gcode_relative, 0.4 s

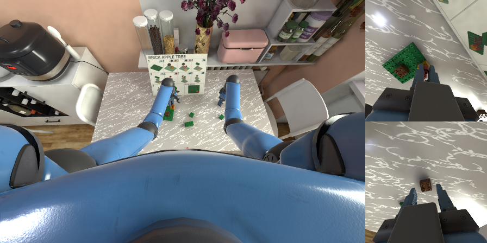R 583 -322 50, 0 0 -100, 73 -68 0, 52. L 572 69 53, 1 0 -100, 59 -81 0, 15. Base. Camera 88 -2 857, 38 -1 -92, -3 -100 0

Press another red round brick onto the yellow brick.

T1 G91 G1 X-0.3 Y0.0 Z-0.1 A0.0 B0.0 C0.3 S52.0
T2 G91 G1 X-1.7 Y-0.1 Z-1.1 A0.0 B0.0 C0.0 S0.0
